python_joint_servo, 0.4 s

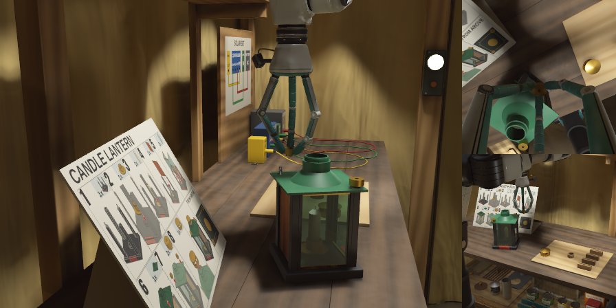R joints 95 18 -109 92 94 -73 -138, 596 -4 206, 0 0 -100, -86 -51 0, 19, tips 0 -15 198, 14 9 199, -13 8 199. Torso joints 492. Camera 513 933 402, 21 -95 -22, -98 -21 0
arm.servo_j([1.660, 0.317, -1.905, 1.605, 1.643, -1.267, -2.415])
arm.gripper.move(0.019)
arm.move_thumb(0.000, -0.015, 0.198)
arm.move_index(0.014, 0.009, 0.199)
arm.move_middle(-0.013, 0.008, 0.199)
torso.move(0.492)

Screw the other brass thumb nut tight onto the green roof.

arm.servo_j([1.633, 0.197, -1.863, 1.484, 1.651, -1.293, -2.593])
arm.gripper.move(0.004)
arm.move_thumb(0.000, -0.005, 0.195)
arm.move_index(-0.004, 0.000, 0.192)
arm.move_middle(0.003, 0.000, 0.193)
